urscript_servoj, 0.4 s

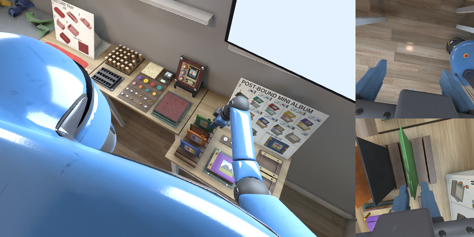R joints -29 24 71 14 -87 -61, 518 88 154, 0 27 -96, 100 1 0, 23. L joints 70 27 76 0 -103 -70, 258 698 200, 0 0 -100, 0 -100 0, 94. Torso joints 831. Base. Camera 85 35 938, 40 25 -88, 54 -84 0
servoj([-0.5066, 0.4198, 1.2385, 0.2401, -1.5264, -1.0679]) # right
rq_move(193) # right
servoj([1.2175, 0.4670, 1.3326, -0.0002, -1.7996, -1.2175]) # left
rq_move(0) # left
set_torso([0.831])
set_base([0.000, 0.000, 0.0000])

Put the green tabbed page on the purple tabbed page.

servoj([-0.5134, 0.4251, 1.1941, 0.2392, -1.4842, -1.0706]) # right
servoj([1.2175, 0.4673, 1.3317, -0.0002, -1.7993, -1.2174]) # left
